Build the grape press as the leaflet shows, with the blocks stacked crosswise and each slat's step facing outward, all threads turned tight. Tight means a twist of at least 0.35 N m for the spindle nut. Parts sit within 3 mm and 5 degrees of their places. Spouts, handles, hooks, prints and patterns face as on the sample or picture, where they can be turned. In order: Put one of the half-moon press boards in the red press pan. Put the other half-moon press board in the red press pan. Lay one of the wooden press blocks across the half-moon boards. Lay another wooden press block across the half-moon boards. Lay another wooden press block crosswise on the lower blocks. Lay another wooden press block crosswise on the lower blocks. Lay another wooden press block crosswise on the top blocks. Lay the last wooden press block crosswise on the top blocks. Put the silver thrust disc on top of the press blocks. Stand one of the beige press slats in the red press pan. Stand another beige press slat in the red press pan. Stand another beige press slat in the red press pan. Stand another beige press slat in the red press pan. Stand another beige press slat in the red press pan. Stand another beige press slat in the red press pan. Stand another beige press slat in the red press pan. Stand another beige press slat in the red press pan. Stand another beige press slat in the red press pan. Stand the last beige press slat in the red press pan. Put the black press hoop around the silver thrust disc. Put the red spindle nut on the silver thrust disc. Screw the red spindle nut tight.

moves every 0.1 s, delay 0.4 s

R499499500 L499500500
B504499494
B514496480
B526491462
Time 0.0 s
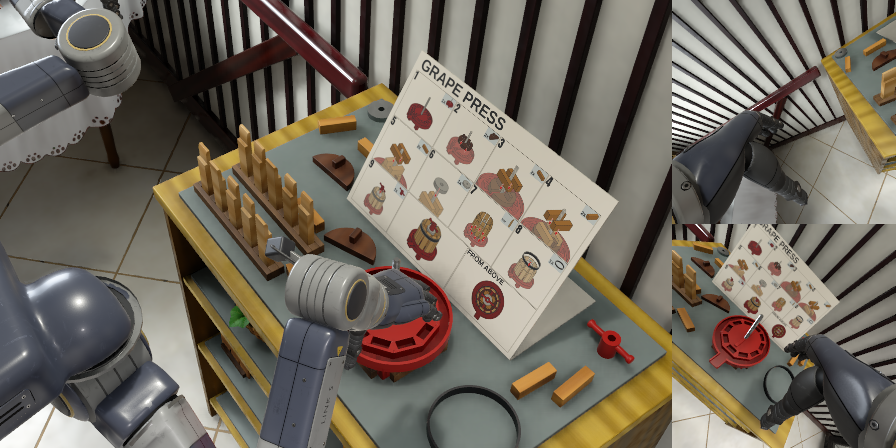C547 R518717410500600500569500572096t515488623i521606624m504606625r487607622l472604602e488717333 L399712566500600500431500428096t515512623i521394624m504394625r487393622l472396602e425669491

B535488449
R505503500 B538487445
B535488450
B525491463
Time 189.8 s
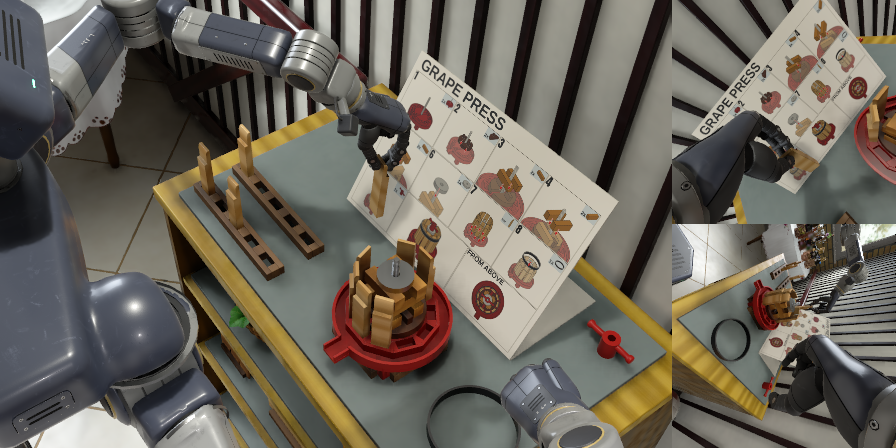C547 R567719380547582533442500581029t515516625i515577625m506543574r490541566l479539560e493695316 L527727493499600499402499478002t516464624i522446625m505449625r490457556l478458551e435678527

L522493454500507499500e530500467
L522494454500506500500e527501465
L520498457500506500500e525502464
L517502462500505499500e520504468
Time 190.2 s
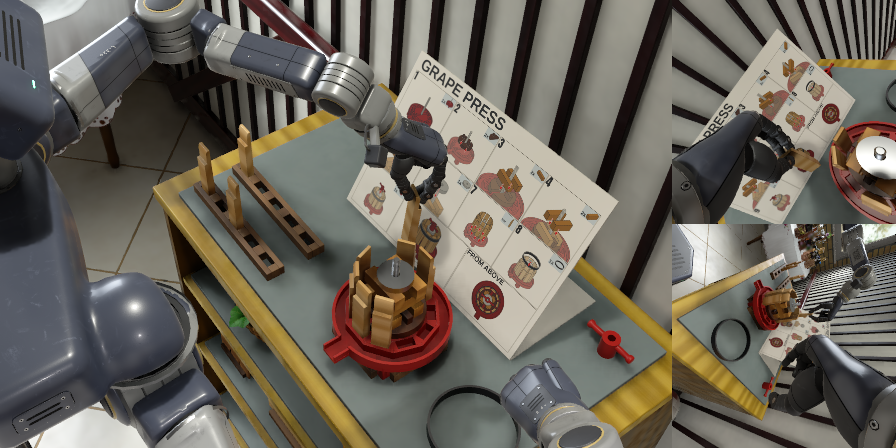C547 R567719380547582533442500581029t515516625i515577625m506543574r490541566l479539560e493695316 L538724473500600500401500489002t516464624i524447625m506448625r490457556l478458551e449677515

L507511475500504499500e511509482
L497518488500504499500e503509496
L488516497
L485509501
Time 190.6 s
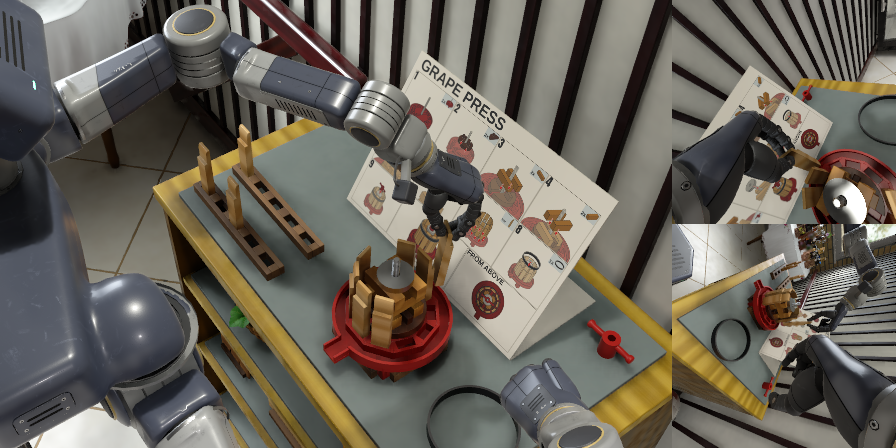C547 R567719380547582533442500581029t515516625i515577625m506543574r490541566l479539560e493695316 L548723453499600500400499499002t516464624i524447625m506448625r490457556l478458551e459678500

L489503501
Lt501474488i497513494
L498499499
hold
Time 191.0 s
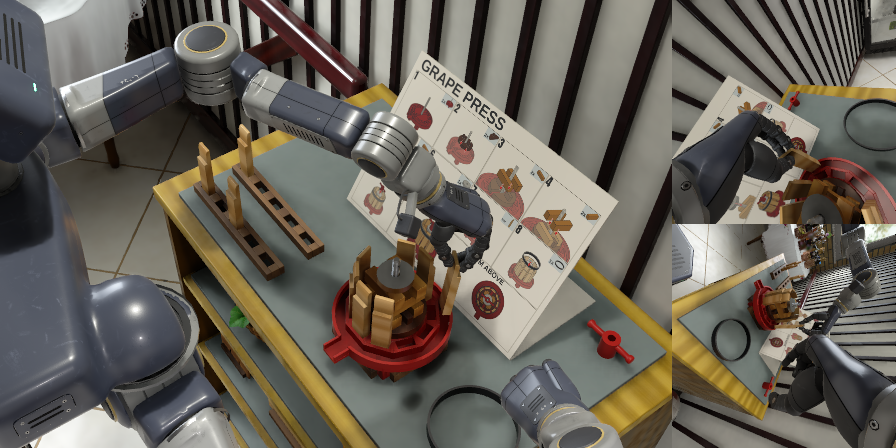C547 R567719380547582533442500581029t515516625i515577625m506543574r490541566l479539560e493695316 L547729448500600500400500503002t516464624i524447625m506448625r490457556l478458551e459680501

Li496511495m499514492
L497499501500501500500
L494500502500503497500
L491501501500505495500
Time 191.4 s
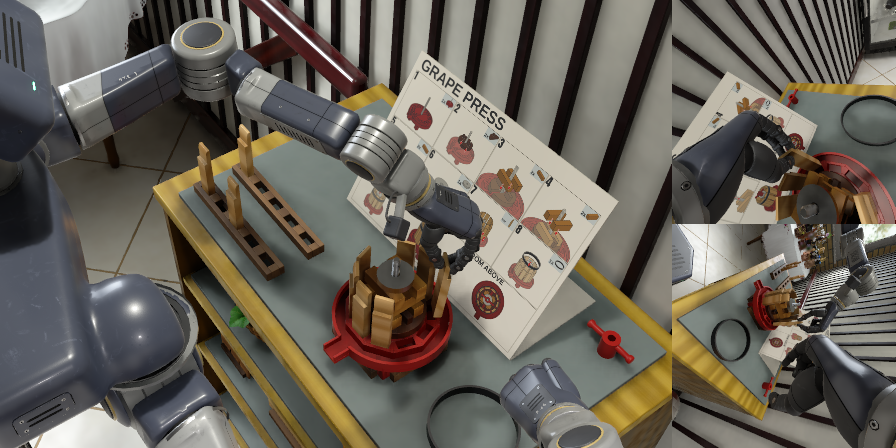C547 R567719380547582533442500581029t515516625i515577625m506543574r490541566l479539560e493695316 L545730448500600500400500503002t515464624i525447625m506448625r490457556l478458551e459680502

L489502501500504496500
L491502501499502498500
L495501500m497515491
hold
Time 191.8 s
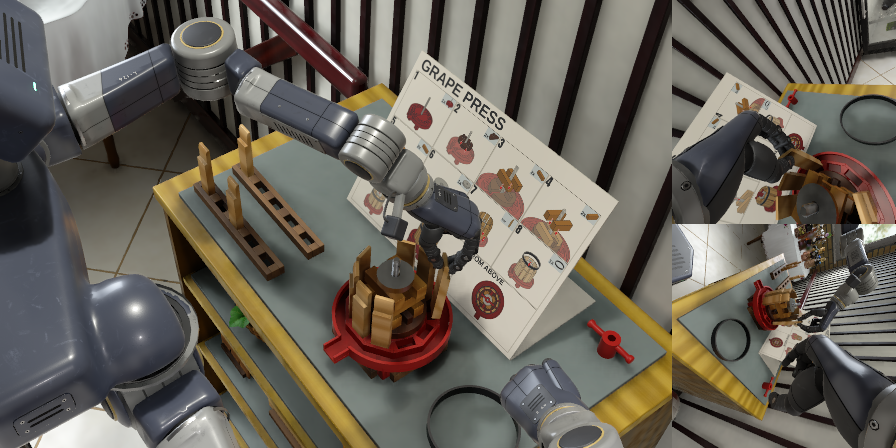C547 R567719380547582533442500581029t515516625i515577625m506543574r490541566l479539560e493695316 L544730449503600500400503506002t515464623i524447625m508448626r490457556l478458551e457681505

L498499500
hold
Li497512495m501514492
L499498501
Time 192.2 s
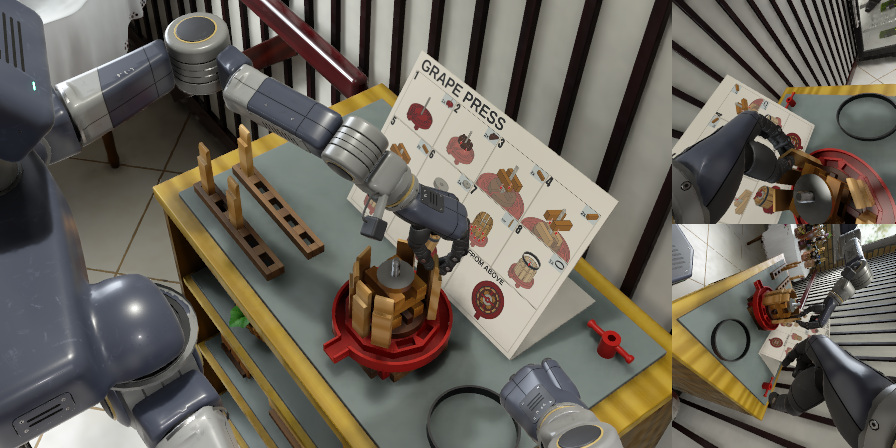C547 R567719380547582533442500581029t515516625i515577625m506543574r490541566l479539560e493695316 L541731449505600499401506509002t515464623i524447625m506448626r490457556l478458551e455682507

L499499502
hold
L499501501
L499502500
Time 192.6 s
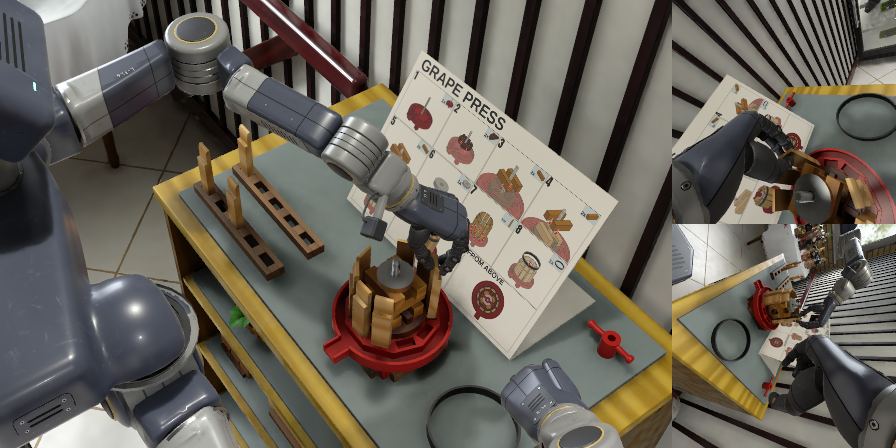C547 R567719380547582533442500581029t515516625i515577625m506543574r490541566l479539560e493695316 L541731449505600499401505509002t515464623i523447625m503448625r490457556l478458551e455682507

L498503500
L498503500
L498503501
L498503501
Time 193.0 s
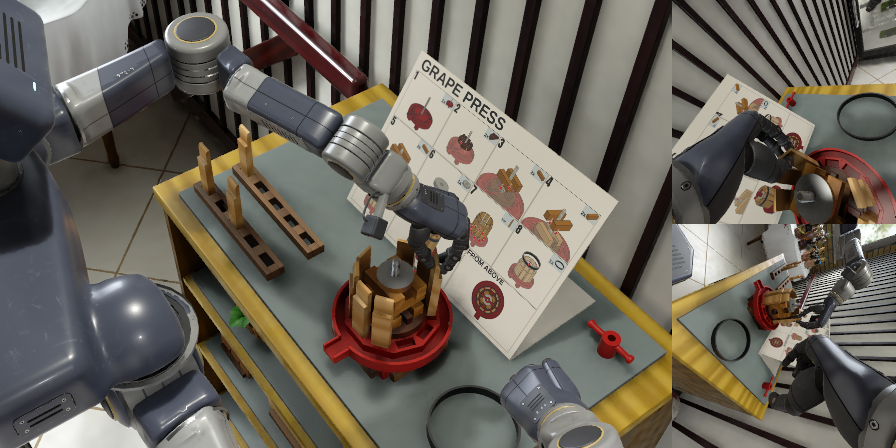C547 R567719380547582533442500581029t515516625i515577625m506543574r490541566l479539560e493695316 L542732449505600499401505509002t515464623i523446625m503448625r490457556l478458551e455682507

hold
hold
L499499500
L499496500t502474489i497514494
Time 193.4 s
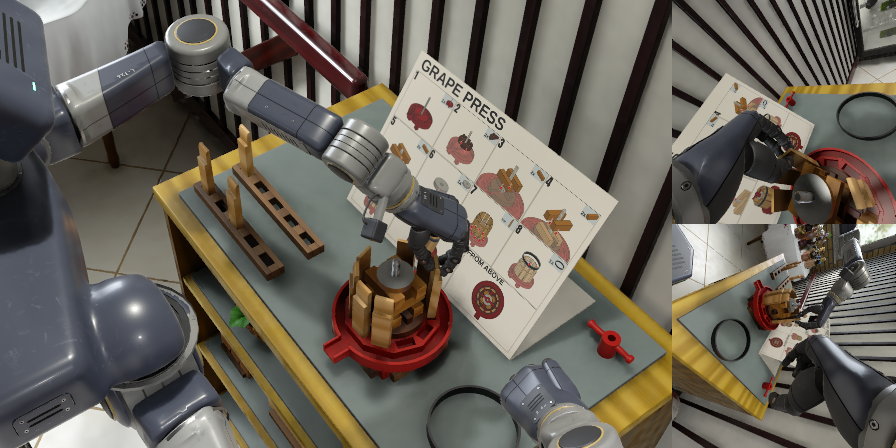C547 R567719380547582533442500581029t515516625i515577625m506543574r490541566l479539560e493695316 L542732449506600499401506509002t515464623i523446625m503448625r490457556l478458551e455683507

L503495500
L507494500
L507495500
L505496500
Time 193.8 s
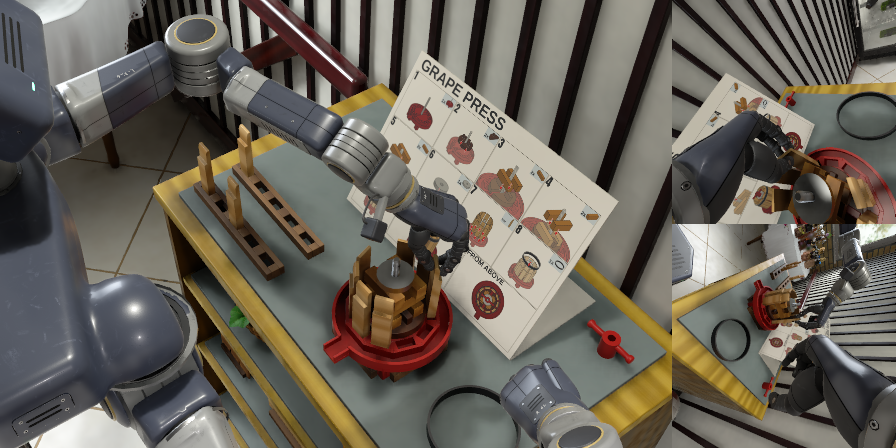C547 R567719380547582533442500581029t515516625i515577625m506543574r490541566l479539560e494695316 L542732449505600499401505509002t514464623i523446625m503449625r490457556l478458551e455683507

L502498500
hold
Lt501474489
hold
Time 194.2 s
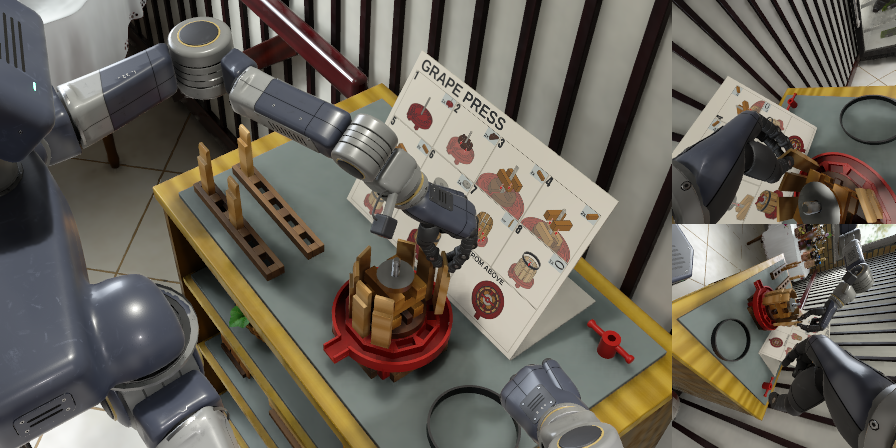C547 R567719380547582533442500581029t515516625i515577625m506543574r490541566l479539560e493695316 L545730449505600499401505509002t514464623i522446625m503449625r490457556l478458551e457682505

hold
L494499500499501499500
L490500500498502499500e495500508
L489500500498502499500e495498507
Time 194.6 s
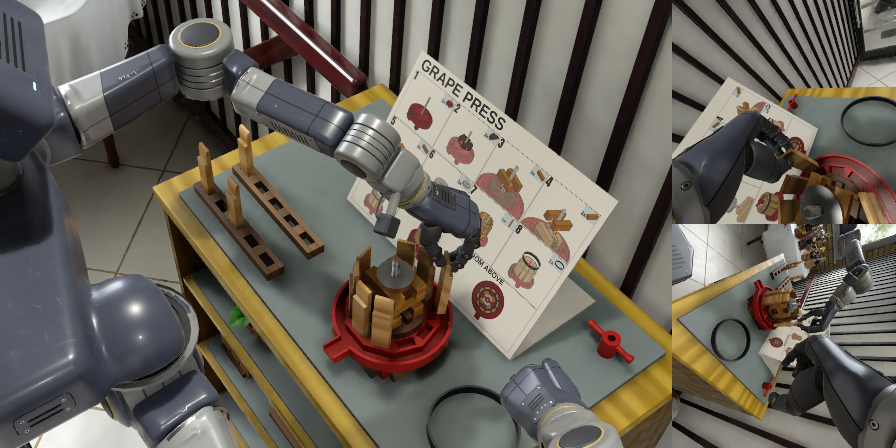C547 R567719380547582533442500581029t515516625i515577625m506543574r490541566l479539560e493695316 L545730449505600499401505509002t514464623i522447625m503449625r490457556l478458551e457682505

L491500500e496499505
L494500500e499502502
hold
hold
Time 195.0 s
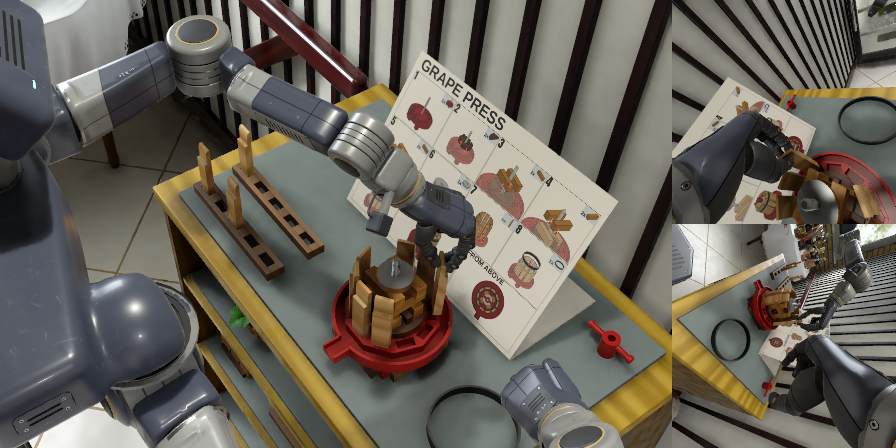C547 R567719380547582533442500581029t515516625i515577625m506543574r490541566l479539560e493695316 L543731449507600497401507511002t514464623i522447625m503449625r490457556l478458551e455682508

hold
L499500499
L499501499
L498503499
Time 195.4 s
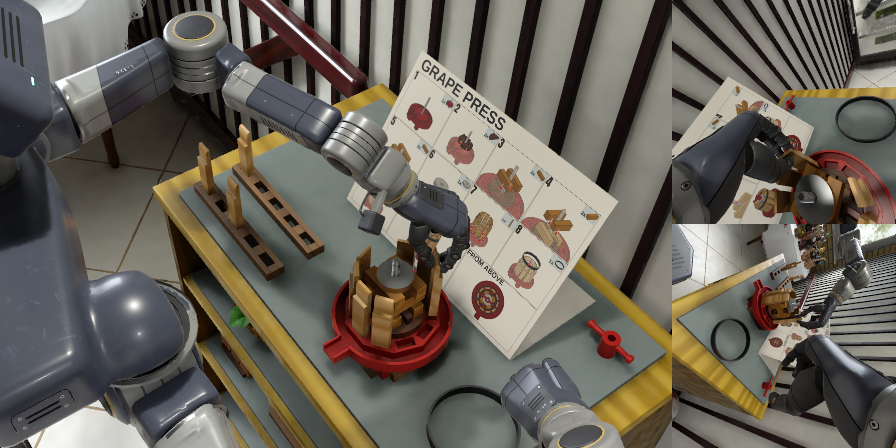C547 R567719380547582533442500581029t515516625i515577625m506543574r490541566l479539560e493694316 L542731449506600497401507511002t514464623i522447625m503449625r490457556l478458551e454682508

L498503500t500474489
L498503500
L499503501
L499502500
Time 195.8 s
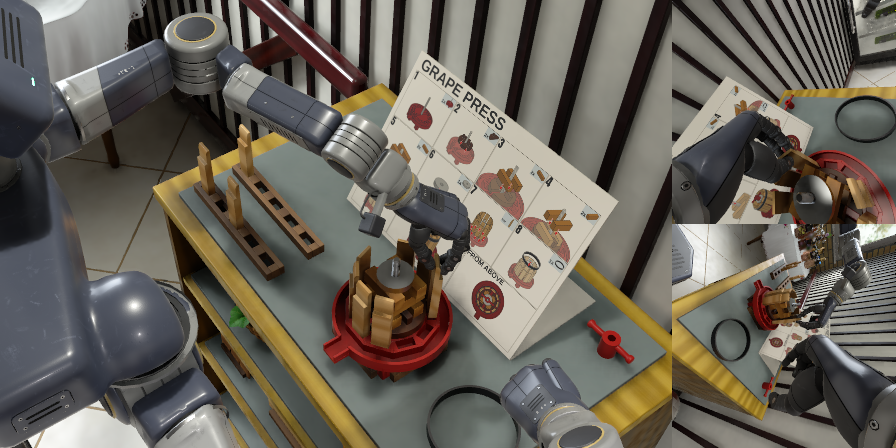C547 R567719380547582533442500581029t515516625i515577625m506543574r490541566l479539560e493695316 L542732448506600497401507511002t514464623i522447625m503449625r490457556l478458551e455683508

hold
L498499500
hold
hold
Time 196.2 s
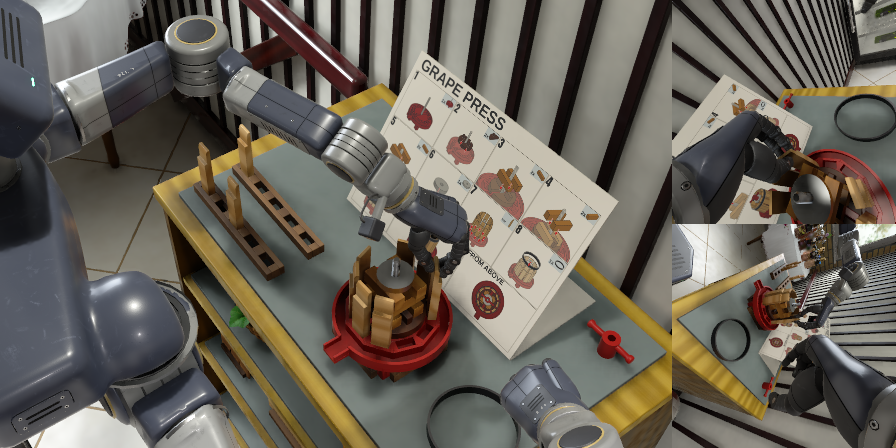C547 R567719380547582533442500581029t515516625i515577625m506543574r490541566l479539560e493695316 L542733449506600497401507511002t513464624i522447625m503449625r490457556l478458551e455684508

hold
L498503500
L498507500
L499508500
L499507500
L498504500
hold
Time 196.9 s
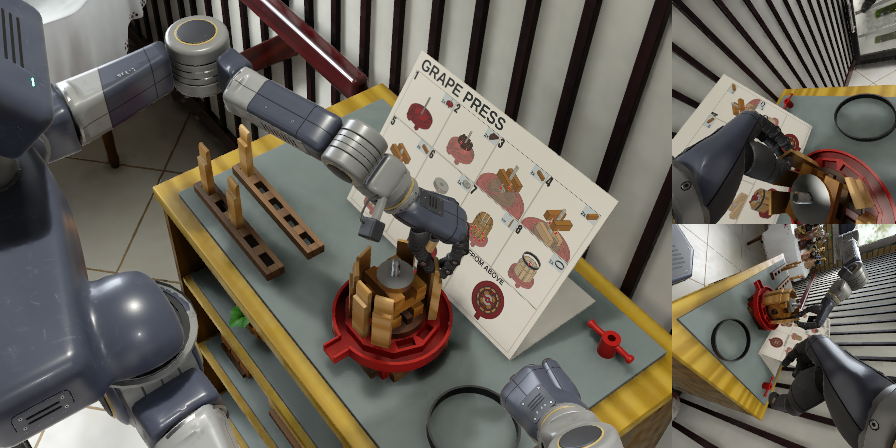C547 R567719380547582533442500581029t515516625i515577625m506543574r490541566l479539560e493695316 L542734448506600497401507511002t513464624i522447625m503449625r490457556l478458551e455685508

hold
hold
L499499501t500486495i499507497m502508495
L499498501t500501500i500501500m500501500
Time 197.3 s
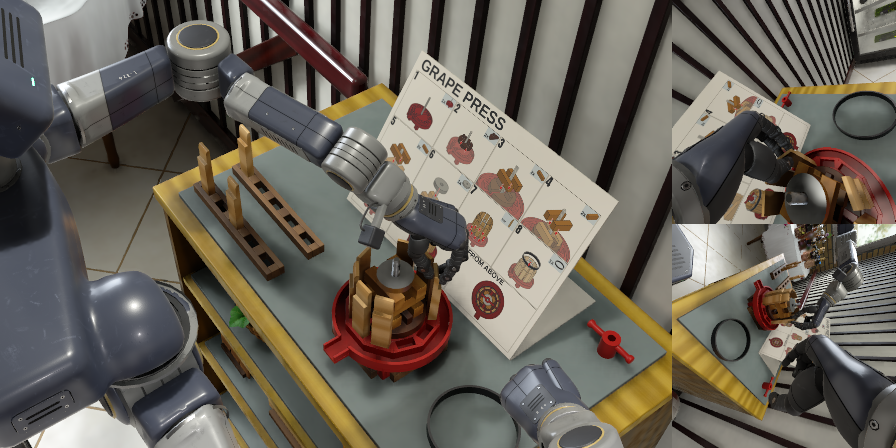C547 R567719380547582533442500581029t515516625i515577625m506543574r490541566l479539560e493695316 L542737448507600497401507511002t513464623i522447625m503449625r490457556l478458551e455686508

Lt500501500i500498500m499499500
L498496500t500502500i500497500m499497500
L498489500t500502500i500496500m499496500
L498482501t500507500i500490500m500489500r500501502l500501501
L493481508500499500500t501512500i501485500m501484500r500502505l501502505e495489506
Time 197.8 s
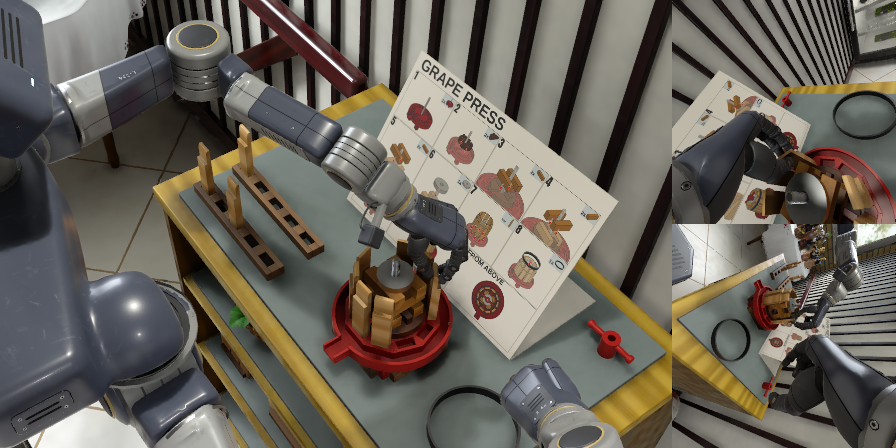C547 R567719380547582533442500581029t515516625i515577625m506543574r490541566l479539560e493695316 L542737449506600497401507511004t513467624i522446625m503448626r490457556l478458551e455686508

L487485518500497500500t501508500r500501504l500501503e489488513
L478491528500495500500t501504500m503493500r500502506l501502503
L469496535500493501500i501498500m503497500l501502503
L465500539500492501500r500501504e470495529
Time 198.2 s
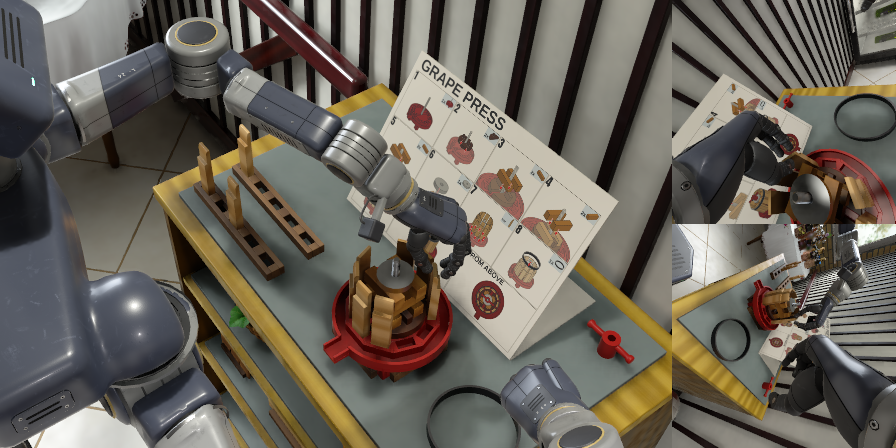C547 R567719380547582533442500581029t515516625i515577625m506543574r490541566l479539560e493695316 L542733449506600497401507511013t513470624i522441625m502442625r490457556l478458551e455684508

L464502538500491501500
L464503538501491501500r500500502l500500501
L464504537501491501500l500500501e466500522
L465503538500490502500e464497520
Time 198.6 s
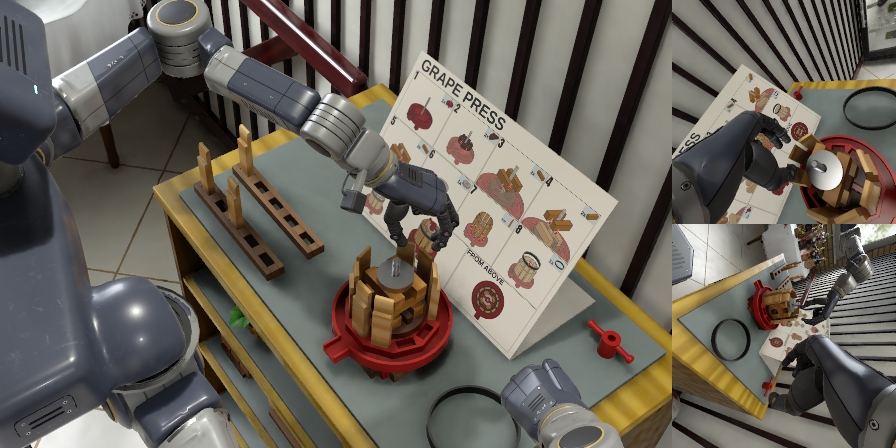C547 R567719380547582533442500581029t515516625i515577625m506543574r490541566l479539560e494695316 L531728462506600498400506502034t514478624i523429625m505429625r490460564l479462557e443680521

L465503539500490502500l500499501e462496518
L464503538500490501500
L464502538500490501500t501500500
L464503538500490502500e459501511
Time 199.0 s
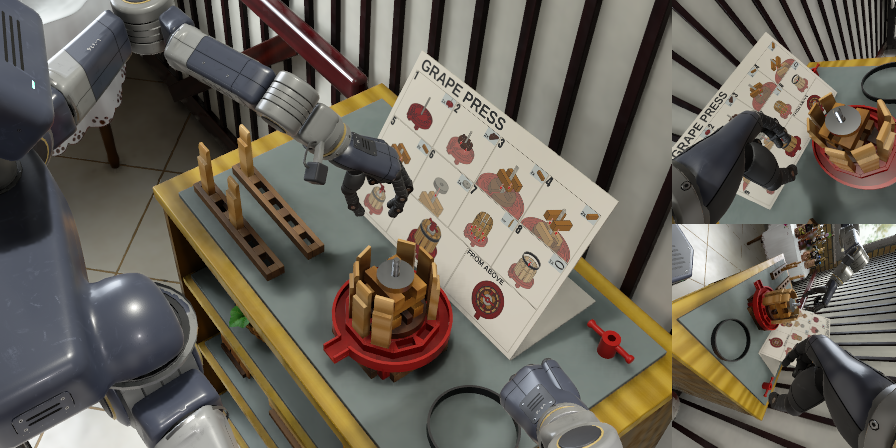C547 R567719380547582533442500581029t515516625i515577625m506543574r490541566l479539560e493695316 L516730479505600499401505488034t514478624i524429625m506428625r490460566l479462558e427679532

L465503538500490502500e458498508
L465503538500490501500e457499505
L465503538500491501500e457500502
L464503538500491501500e456499499
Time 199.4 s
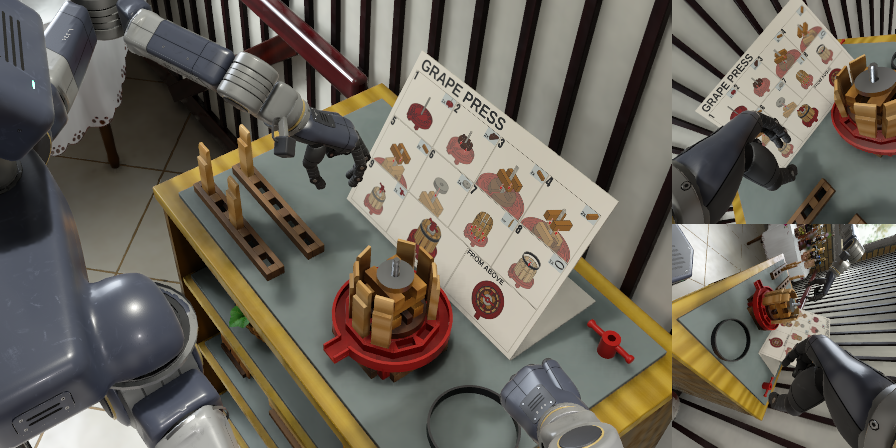C547 R567719380547582533442500581029t515516625i515577625m506543574r490541566l479539560e493695316 L502731496504600500404504473034t515478624i524429625m506428625r490460566l478461559e409679538

L464503538500491502500
L465503538500491502500
L466504537500491501500
L469505532500493501500e466501491
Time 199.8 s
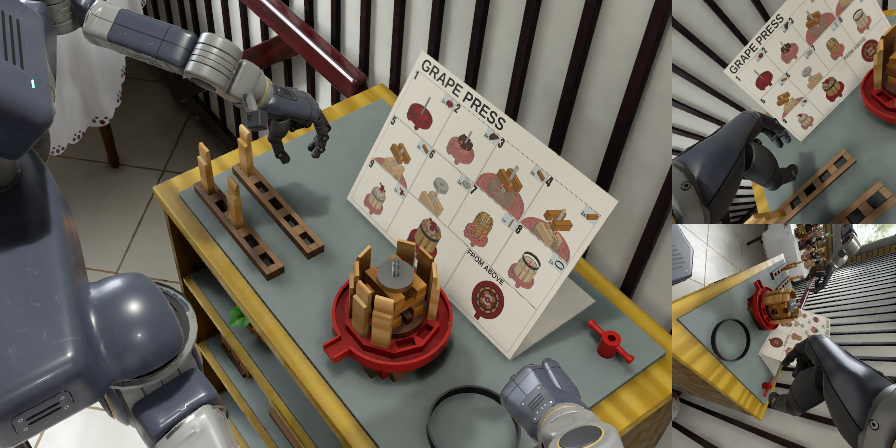C547 R567719380547582533442500581029t515516625i515577625m506543574r490541566l479539560e493695316 L487733512502600500409502459034t515478624i524429625m506428625r490460566l478461559e389679540

L474506527500494501500e472501492
L481509520e482503493
L489510512500498500500e490505496
L494506506
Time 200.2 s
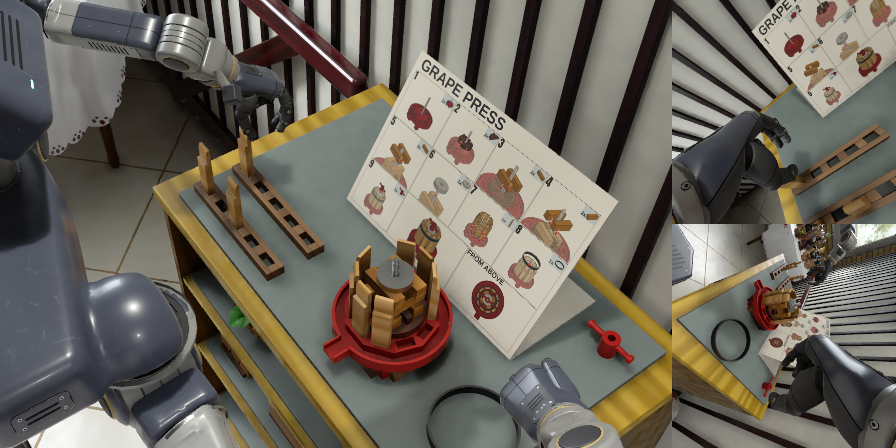C547 R567719380547582533442500581029t515516625i515577625m506543574r490541566l479539560e494695316 L472735529501600500415500447034t515478624i524429625m506428625r490460566l478461559e371680537

hold
hold
hold
hold
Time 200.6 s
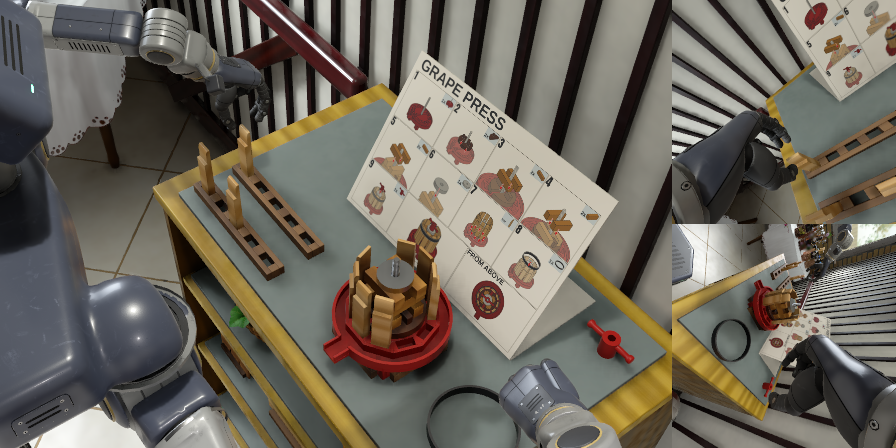C547 R567719380547582533442500581029t515516625i515577625m506543574r490541566l479539560e494696316 L466738536500600500417500444034t515478624i524429625m506428625r490460566l478461559e366682535

hold
L500500500
hold
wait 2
L499509499500501500500t500496500i500505500m501505500
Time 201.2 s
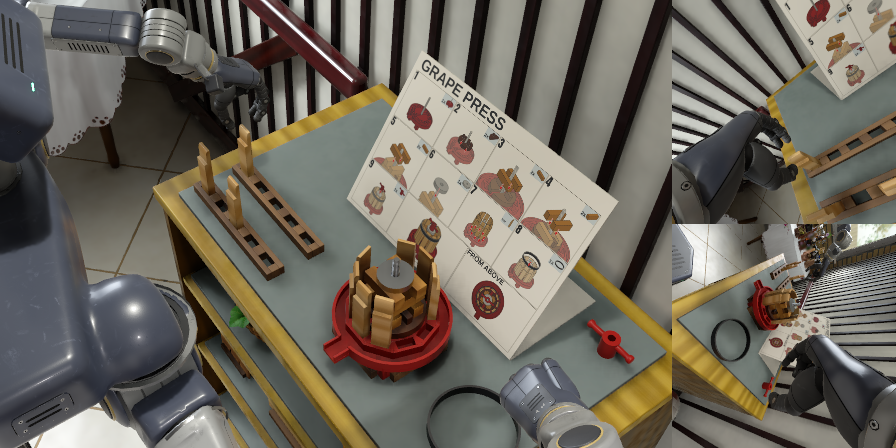C547 R567719380547582533442500581029t515516625i515577625m506543574r490541566l479539560e494695316 L465738537500600500418500443034t515478624i524429625m506428625r490460566l478461559e365682535

L499517499501503500500
L499518500i500505500m500505500
L499514500500501500500t500497501i500505500m500505500
L498508499i500505500m500505500
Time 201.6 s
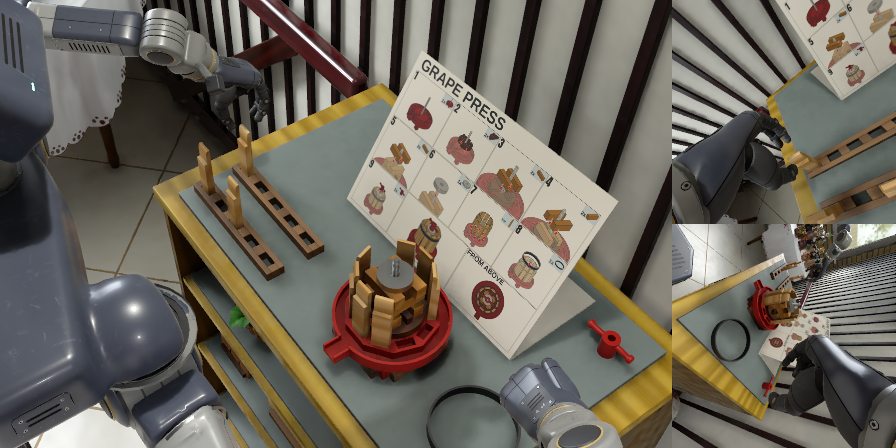C547 R567719380547582533442500581029t515516625i515577625m506543574r490541566l479539560e494695316 L466740537500600500417500444032t515477624i524430625m506429625r490460566l478461559e365683535

Lt500496500i500505500m500505500
Lt500494500i500505500m500506500
Lt500494500i500505500m500506500
Lt500495500i500505500m500506500
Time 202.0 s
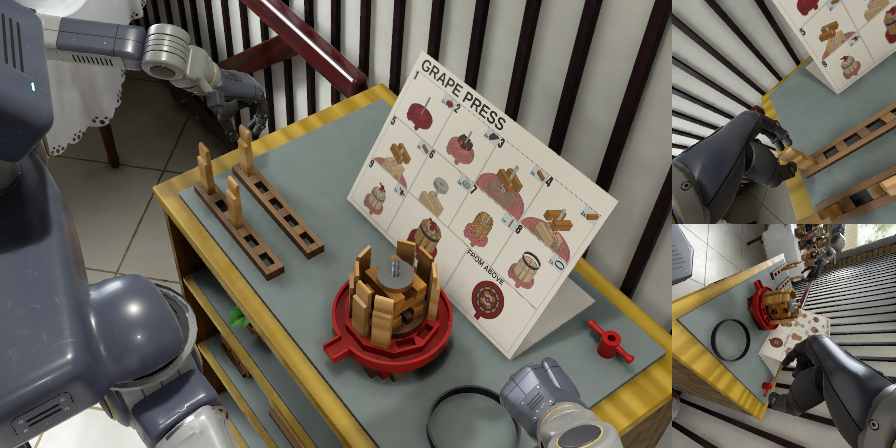C547 R567719380547582533442500581029t515516625i515577625m506543574r490541566l479539560e494695316 L466746537499600500416500446022t515473625i524436625m506436626r490460566l478461559e365687535

Lt500495500i500505500m500506500
Lt500494500i500506500m500506500
Lt500495498i499503499m500503498
L499500500t501483493i498507496m499507495r500500498l501500499
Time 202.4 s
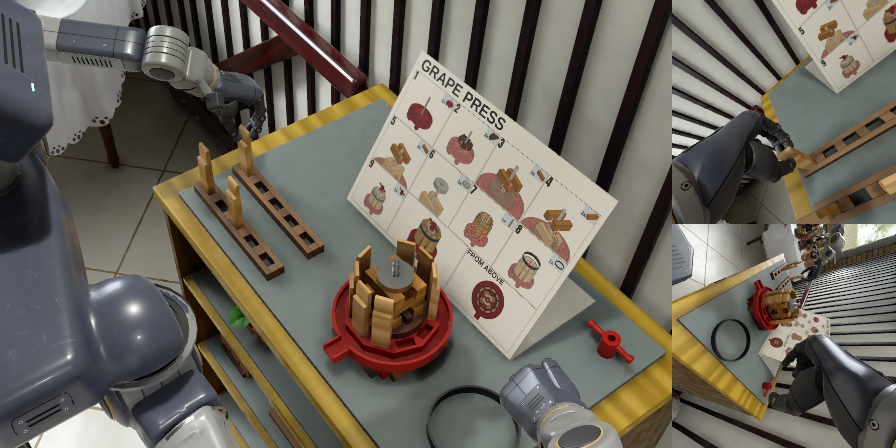C547 R567719380547582533442500581029t515516625i515577625m506543574r490541566l479539560e494695316 L465746536499600500416500446008t515466625i524443626m507444626r490460566l478461559e365687535

L499499500t503473487i497511494m498511492r500500497l501500497
L499491500t504471487i497513494m498513493r500500497
L500482499r500500497l501500497
L504478494500503500500t504473488m501513493r500500497e503485502
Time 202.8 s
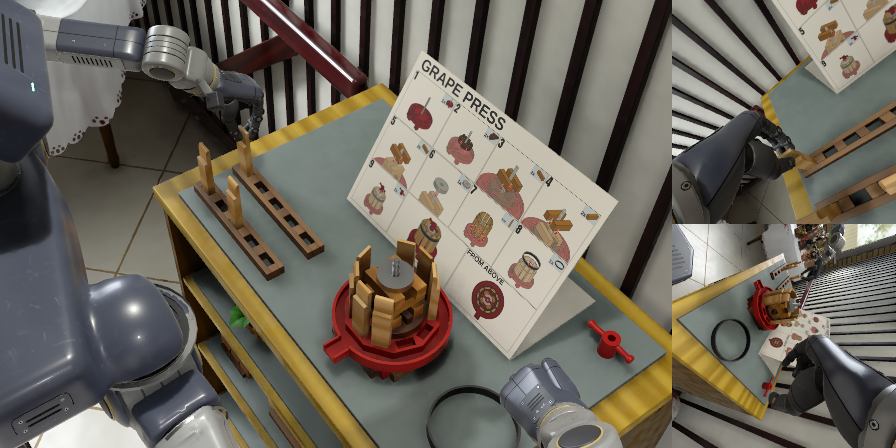C547 R567719380547582533442500581029t515516625i515577625m506543574r490541566l479539560e494695316 L465746537499600500416500446003t515465624i524446625m507446625r490460566l479461559e365687535

L510479487500507500500t504472487r500500497l500499498e508485504
L515485481500512500500r500500497l500500498e514491505
L519492476500516500500e517498506
L520494475500518500500i497514494r500499497l500499498e519500506
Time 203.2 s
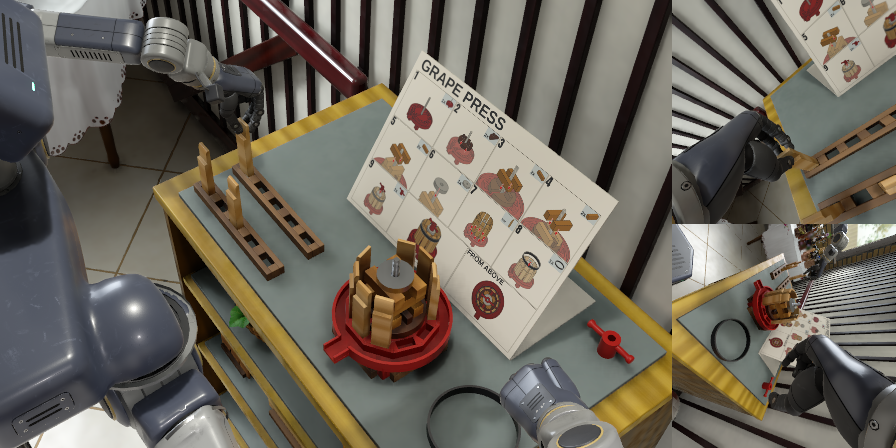C547 R567719380547582533442500581029t515516625i515577625m506543574r490541566l479539560e494695316 L466740536500600500415500447002t515463624i524446625m502448625r490460562l479461555e366683535

L520494476500518499500e518502506
L519496476499518499500e520502505
L518497477499518500500
L517497477500518500500t503472488r499499499l500499499
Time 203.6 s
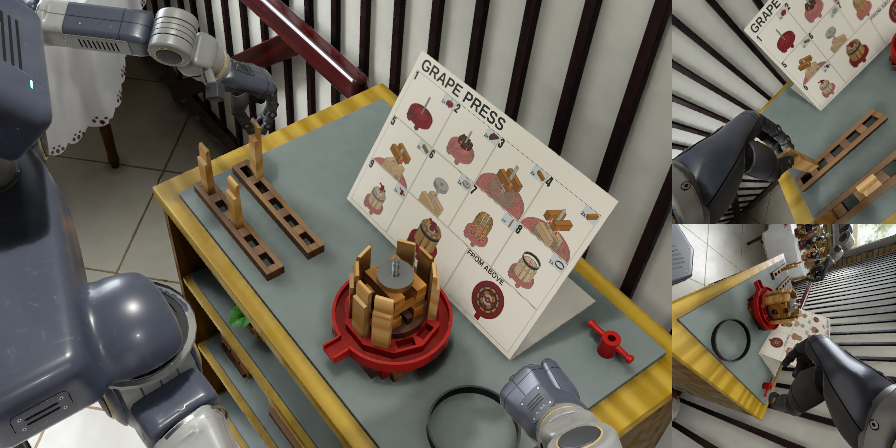C547 R567719380547582533442500581029t515516625i515577625m506543574r490541566l479539560e494695316 L474736526499600501406500467002t515463624i524446625m503447625r490460558l479460553e373681537

L518496478500518500500
L517497478500518500500
L516497479500518499500t503472487r500498499e523505502
L516497479499518499500e523506501
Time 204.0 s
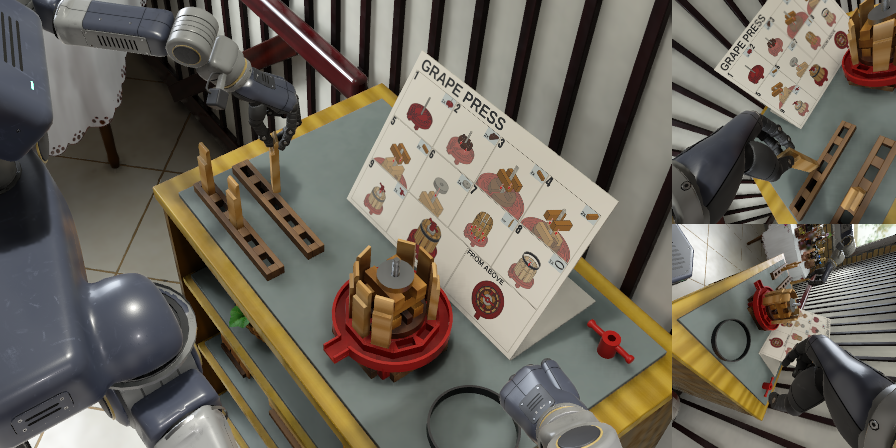C547 R567719380547582533442500581029t515516625i515577625m506543574r490541566l479539560e494695316 L483734516500600500400500494002t515463624i524446625m503447625r490459557l479459552e382682539

L517497479499518500500e526507502
L517497479500518500500e528506500
L517497479500518499500e529507498
L516497479500518499500t502472487i496515493e529507497
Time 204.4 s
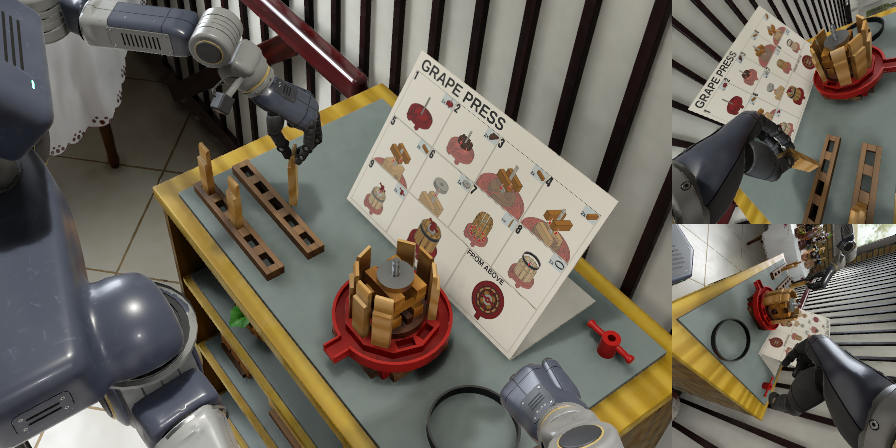C547 R567719380547582533442500581029t515516625i515577625m506543574r490541566l479539560e494695316 L490733506500600500402500521002t515464624i524446625m503447625r490457556l478458551e392684540

L516497479500518500500e529507496
L516497479500518500500e531507494
L517496479500518500500e533504492
L517497479500518500500e534504490
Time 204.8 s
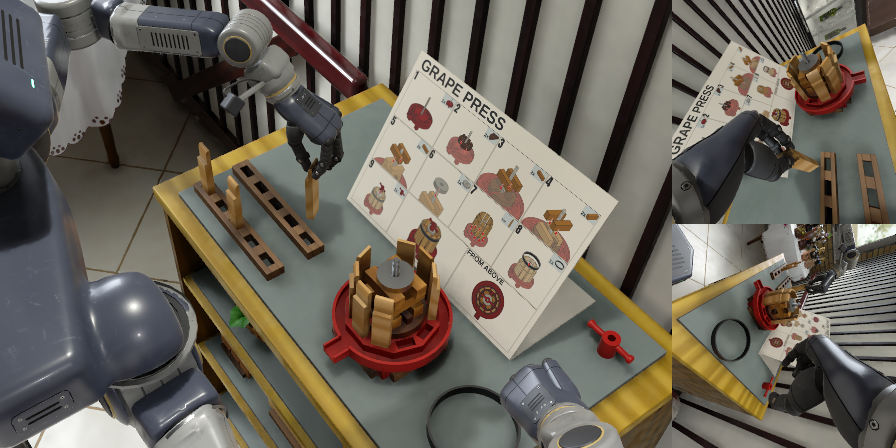C547 R567719380547582533442500581029t515516625i515577625m506543574r490541566l479539560e493695316 L498732497500600500412500547002t515463624i524446625m503447625r490457556l478458551e404687539

L517497478500518499500e534505488
L517497477500518499500e534504486
L517497477500518500500e534500484
L517497476500518500500m502514492
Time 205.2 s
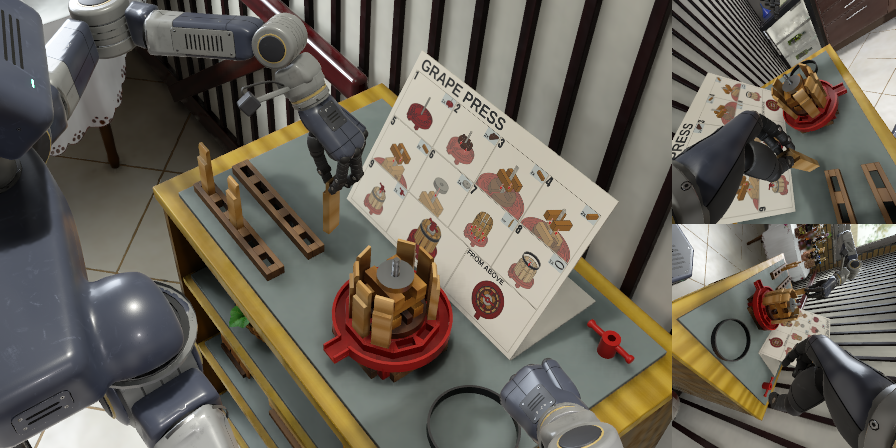C547 R567719380547582533442500581029t515516625i515577625m506543574r490541566l479539560e493695316 L506731488500600500428499569002t514464624i525447625m503447625r490457556l478458551e418689536

L518497475500517500500
L518499474500517500500
L516500474500516499500i495515493m500512493
L511500477500511499500
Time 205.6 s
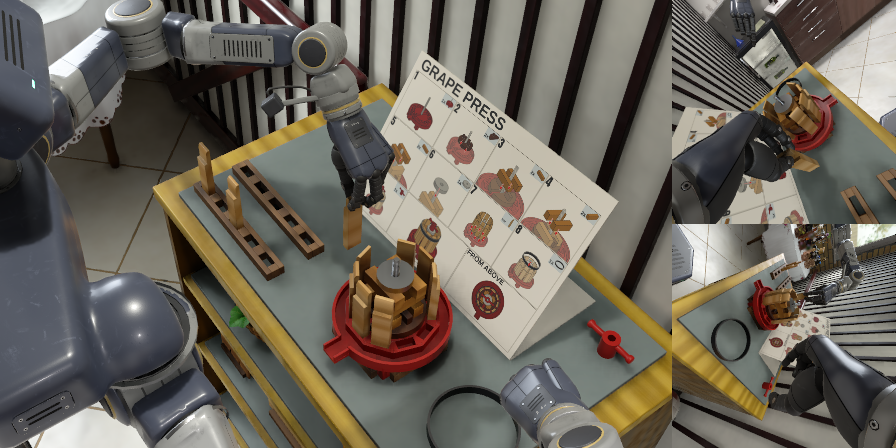C547 R567719380547582533442500581029t515516625i515577625m506543574r490541566l479539560e493695316 L514730477500600500450500586002t514464624i525447625m504447625r490457556l478458551e433690529

L506501482500506500500e517496485
L502501491i498515493m502514492
hold
hold
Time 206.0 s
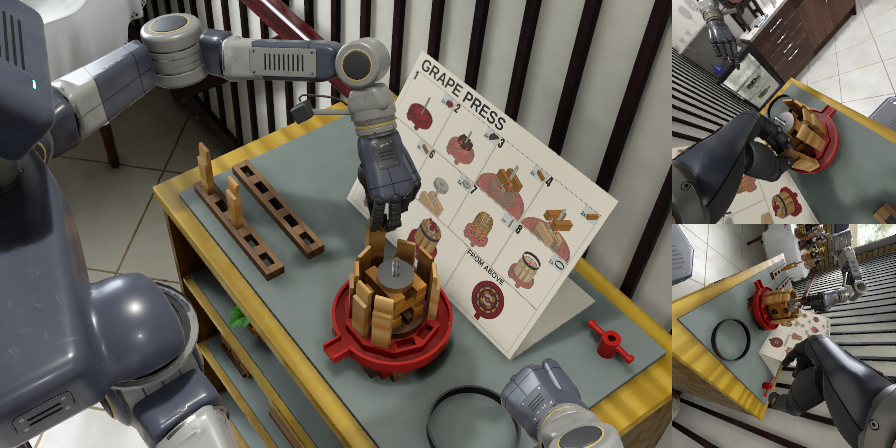C547 R567719380547582533442500581029t515516625i515577625m506543574r490541566l479539560e493695316 L522730466500600500470500595002t514463624i522447625m503447625r490457556l478458551e446690519

Li494515493m502514492
hold
Li497514493m500512493
L498500498t504470487i502508496m498506498
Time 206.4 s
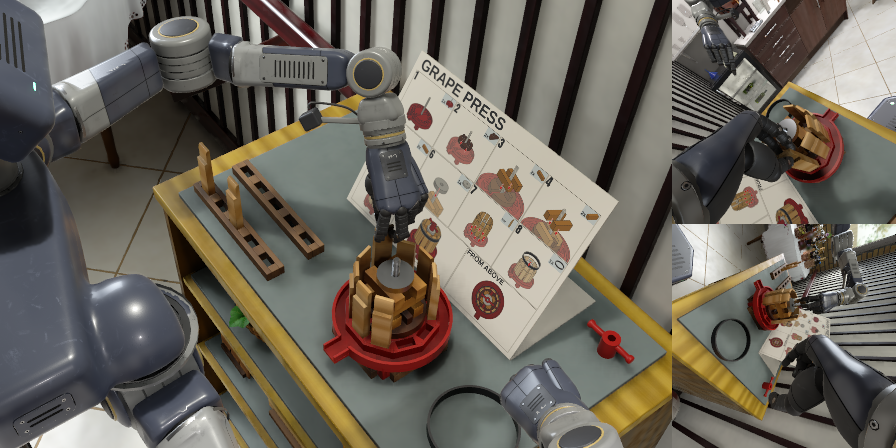C547 R567719380547582533442500581029t515516625i515577625m506543574r490541566l479539560e493695316 L522730464500600500472500596002t514464624i526448624m502447625r490457556l478458551e447689517

L498502496500498499500
L498503496500497499500t505471487i500511495m499511495
Lt504474488i499515493m498514492
hold
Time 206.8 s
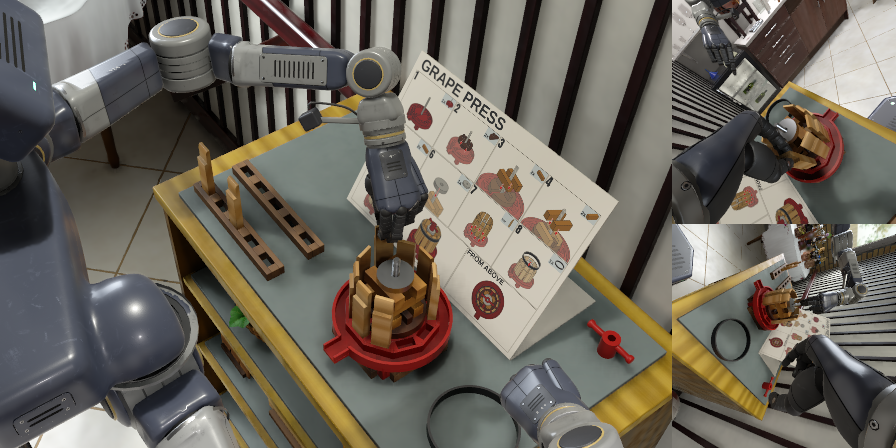C547 R567719380547582533442500581029t515516625i515577625m506543574r490541566l479539560e493695316 L522730463500600500472500596002t513464624i521448624m506447625r490457556l478458551e447689517

hold
L498499500
hold
L498500500t505473488
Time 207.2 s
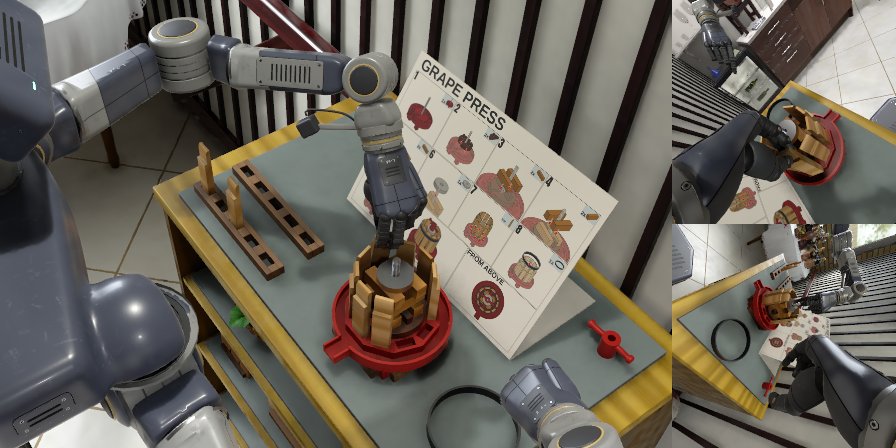C547 R567719380547582533442500581029t515516625i515577625m506543574r490541566l479539560e493695316 L522731462500600500470500595001t514462624i525447624m509445626r490457556l478458551e447690517

L498501501
L498502501
L499503500
L499504500
